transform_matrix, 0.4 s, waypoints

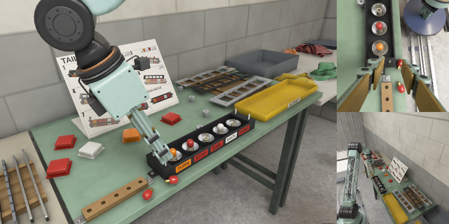R 736 174 103, -31 -25 -92, -62 79 0, 43. Base. Camera 606 619 444, 19 -86 -46, -98 -19 -5
matrix: -0.719 -0.619 -0.315 0.736 -0.568 0.785 -0.247 0.174 0.400 0.001 -0.916 0.103; gripper: 0.043
base: 0.000 0.000 0.000

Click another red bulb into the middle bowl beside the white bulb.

matrix: -0.454 -0.824 -0.339 0.748 -0.654 0.566 -0.502 0.214 0.606 -0.006 -0.796 0.102; gripper: 0.046
